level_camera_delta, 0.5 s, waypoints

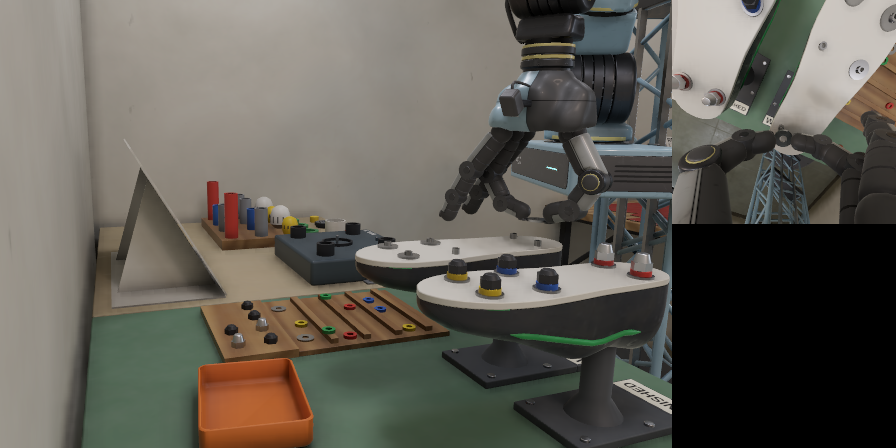R 248 116 696, 0 100 0, -72 0 70, 17, tips 0 -22 158, 30 106 171, 0 18 160, -30 109 169. Camera 316, 0 18 98, 100 -1 0

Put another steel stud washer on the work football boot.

R503521497500500500485t500502498i500500499m500495498r500500500
